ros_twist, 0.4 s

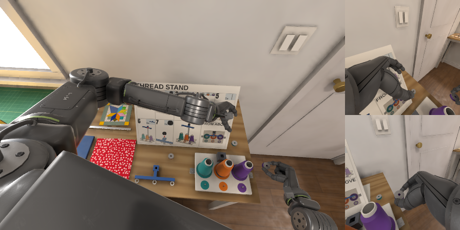R 410 -231 117, 40 63 -67, 88 -47 8, 10, tips 13 23 104, 12 55 106, 6 37 55, -9 35 49, -18 34 44. L 470 -50 229, 0 -62 -78, -100 0 0, 55, tips 12 -5 105, 20 -73 105, 6 -73 105, -8 -34 56, -18 -33 50. Base. Head 23 56. Camera 118 27 707, 51 22 -83, 39 -92 0

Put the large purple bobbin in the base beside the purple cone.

right_twist: {linear: {x: -0.123, y: 0.085, z: -0.084}, angular: {x: -0.17, y: 0.26, z: -0.18}}
right_gripper: {position: 0.000}
right_thumb: {thumb_x: 0.000, thumb_y: 0.000, thumb_z: 0.000}
right_index: {index_x: 0.000, index_y: 0.000, index_z: 0.000}
right_middle: {middle_x: 0.000, middle_y: 0.000, middle_z: 0.000}
right_ring: {ring_x: 0.000, ring_y: 0.000, ring_z: 0.000}
right_little: {little_x: 0.000, little_y: 0.000, little_z: 0.000}
left_twist: {linear: {x: 0.000, y: 0.000, z: 0.000}, angular: {x: 0.00, y: 0.00, z: 0.00}}
left_gripper: {position: 0.055}
left_thumb: {thumb_x: 0.000, thumb_y: 0.000, thumb_z: 0.000}
left_index: {index_x: 0.000, index_y: 0.000, index_z: 0.000}
left_middle: {middle_x: 0.000, middle_y: 0.000, middle_z: 0.000}
left_ring: {ring_x: 0.000, ring_y: 0.000, ring_z: 0.000}
left_little: {little_x: 0.000, little_y: 0.000, little_z: 0.000}
cmd_vel: {linear: {x: 0.000, y: 0.000}, angular: {z: 0.000}}
head: {pan: 0.00, tilt: 0.00}
